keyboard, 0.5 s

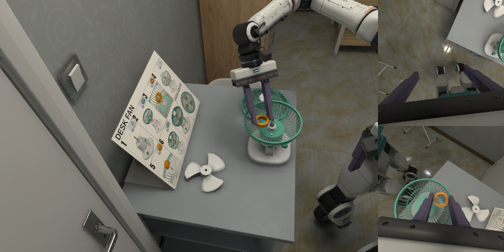R 140 723 615, 14 83 -54, -96 -1 -27, 42. L 316 600 287, 0 100 0, -33 0 94, 128. Base. Camera 926, -9 76 64, 99 12 0

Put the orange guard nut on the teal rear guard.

R> d38 f3 w25 q8 x10
